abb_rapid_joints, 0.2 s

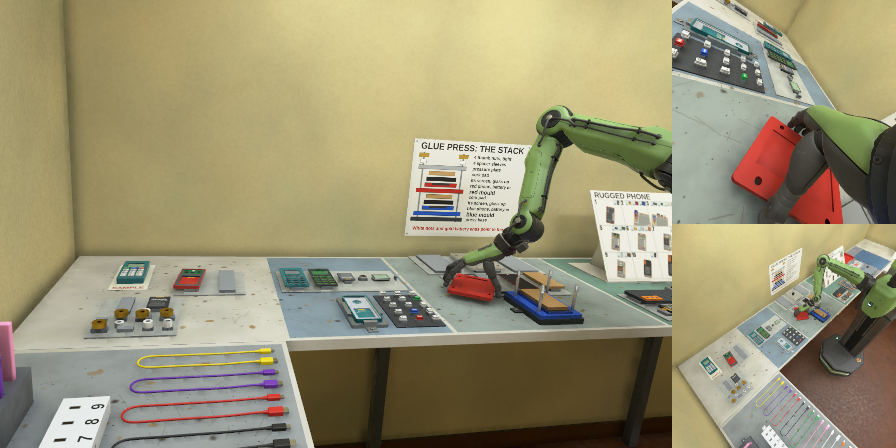R joints -60 119 119 -45 137, 420 -394 16, 4 -1 -100, 93 -37 4, 96, tips 15 -23 118, 21 116 118, 4 116 119, -13 116 116. Torso joints 642. Base. Camera 825 894 478, -2 -97 -23, -100 0 7
MoveAbsJ [-60.2,119.1,119.4,-44.7,136.9], vmax, fine, tool0;
g_MoveTo 96.0;
Set_thumb [14.7,-22.7,117.6];
Set_index [20.6,116.0,118.5];
Set_middle [3.6,116.5,119.4];
Set_ring [-12.8,116.5,115.9];
Set_torso [642.1];
Set_base [0.0,0.0,0.0];

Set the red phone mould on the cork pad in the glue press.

MoveAbsJ [-59.8,117.5,119.6,-45.2,135.6], vmax, fine, tool0;
Set_thumb [14.8,-22.5,117.7];
Set_index [20.5,115.9,118.5];
Set_middle [3.6,115.9,120.0];
Set_ring [-12.7,117.0,115.7];
